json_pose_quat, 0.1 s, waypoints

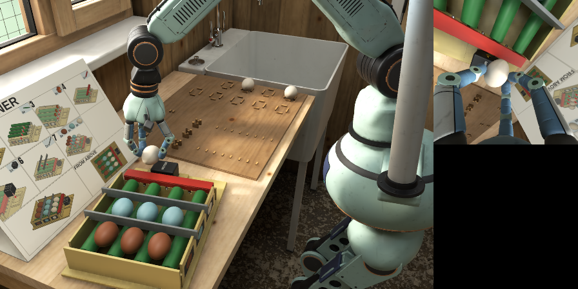R 474 289 113, 9 5 -99, 98 14 10, 31, tips 0 -46 147, 10 6 148, -11 7 148. Base. Camera -12 955 650, 34 -77 -55, -91 -41 0
{"arm": {"position": [0.474, 0.289, 0.113], "rotation": [0.020, 0.653, 0.755, 0.049], "gripper": 0.031, "thumb": [0.000, -0.046, 0.147], "index": [0.010, 0.006, 0.148], "middle": [-0.011, 0.007, 0.148]}, "base": [0.000, 0.000, 0.000]}

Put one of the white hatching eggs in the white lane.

{"arm": {"position": [0.466, 0.353, 0.112], "rotation": [0.017, 0.655, 0.754, 0.050], "gripper": 0.016, "thumb": [0.000, -0.039, 0.146], "index": [0.008, 0.003, 0.146], "middle": [-0.008, 0.003, 0.147]}}
